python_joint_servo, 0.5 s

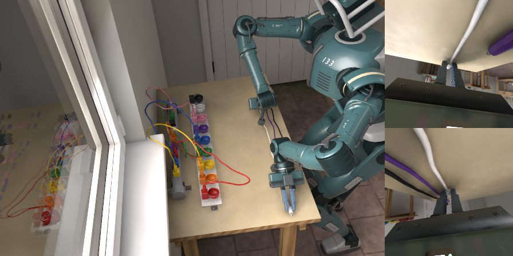R joints 102 5 -132 113 -83 92 12, 313 -170 16, -2 -71 -70, 100 -3 0, 12. L joints 100 55 -135 126 -121 101 -14, 326 388 16, 1 71 -71, -100 2 0, 12. Torso joints 297. Base. Camera 601 1213 1182, 1 -74 -67, -99 9 -11
right.servo_j([1.776, 0.092, -2.297, 1.972, -1.445, 1.611, 0.218])
right.gripper.move(0.012)
left.servo_j([1.738, 0.963, -2.354, 2.202, -2.114, 1.762, -0.246])
left.gripper.move(0.012)
torso.move(0.297)
base.move(0.000, 0.000, 0.000)

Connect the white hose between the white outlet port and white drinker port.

right.servo_j([1.895, 0.222, -2.213, 2.083, -1.399, 1.587, 0.260])
right.gripper.move(0.000)
left.servo_j([1.851, 1.079, -2.272, 2.271, -2.019, 1.796, -0.221])
left.gripper.move(0.000)
